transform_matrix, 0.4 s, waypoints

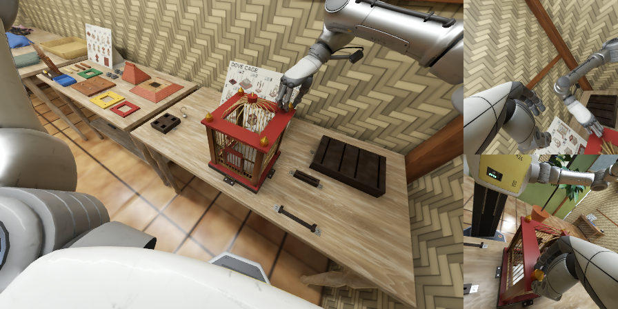R 646 -20 278, 0 0 -100, -65 76 0, 20, tips 15 32 134, 26 68 136, 7 68 135, -11 44 71. L 634 150 581, 22 -26 -94, -60 72 -34, 42, tips 14 -22 134, 25 -80 135, 7 -80 135, -11 -80 131. Base. Camera 130 25 584, 61 20 -77, 31 -95 0
right matrix: -0.761 -0.649 -0.001 0.646 -0.649 0.761 0.002 -0.020 0.000 0.002 -1.000 0.278; gripper: 0.020; thumb: 0.015 0.032 0.134; index: 0.026 0.068 0.136; middle: 0.007 0.068 0.135; ring: -0.011 0.044 0.071
left matrix: -0.766 -0.604 0.220 0.634 -0.642 0.721 -0.261 0.150 -0.001 -0.341 -0.940 0.581; gripper: 0.042; thumb: 0.014 -0.022 0.134; index: 0.025 -0.080 0.135; middle: 0.007 -0.080 0.135; ring: -0.011 -0.080 0.131
base: 0.000 0.000 0.000

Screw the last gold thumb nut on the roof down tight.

right matrix: -0.957 -0.291 0.004 0.646 -0.291 0.957 0.000 -0.021 -0.004 -0.002 -1.000 0.278; gripper: 0.001; thumb: 0.019 0.063 0.122; index: 0.023 0.052 0.129; middle: 0.006 0.053 0.129; ring: -0.011 0.044 0.068
left matrix: -0.766 -0.604 0.220 0.634 -0.643 0.721 -0.260 0.150 -0.002 -0.341 -0.940 0.581; thumb: 0.013 -0.022 0.134; ring: -0.011 -0.081 0.131
